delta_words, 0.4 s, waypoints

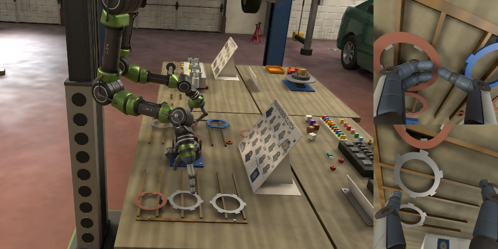R 33 758 1231, 0 100 -1, -36 0 93, 126, tips 0 -78 144, 12 88 140, -12 104 128. L 91 799 1894, 2 100 1, 97 -2 25, 7, tips 0 12 129, 12 -14 131, -12 -12 131. Base. Camera 1650, 2 40 92, 100 -5 0

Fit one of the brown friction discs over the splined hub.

Rt500500500i500500499m500500500 L left 6 up 13 away 1 ccw 9 tipleft 1 close 7t500485490i500514491m500513492 B500500500
